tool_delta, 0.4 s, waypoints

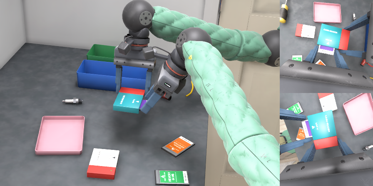R 6 637 1086, -4 97 -25, -99 0 17, 70. L 48 632 1018, -49 86 9, 17 -1 98, 53. Camera 1570, 2 51 86, 100 -4 0

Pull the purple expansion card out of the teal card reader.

R500501499499501502490 L481501488500499500490
